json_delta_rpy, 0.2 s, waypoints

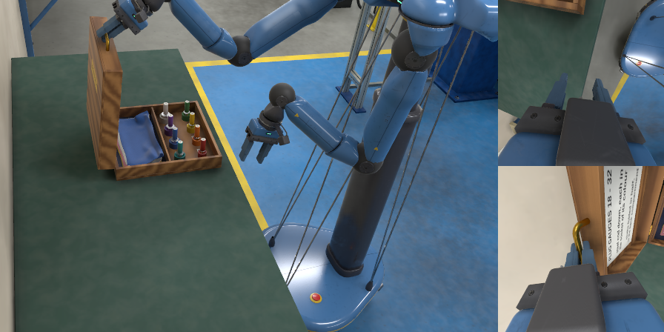R 791 -239 415, 80 -4 -60, -60 3 -80, 10. L 411 51 130, 29 -1 -96, -95 4 -29, 50. Base. Camera 974 1208 1162, -33 -69 -64, -93 35 11

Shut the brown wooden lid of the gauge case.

{"right": {"position": {"x": -33.7, "y": 2.4, "z": -3.3}, "rotation": {"roll": 0.0, "pitch": 1.3, "yaw": 0.0}, "grip": 0.00}, "left": {"position": {"x": 0.0, "y": 0.2, "z": 0.0}}, "base": {"forward": 0.1, "left": 0.0, "turn_left": 0.0}}
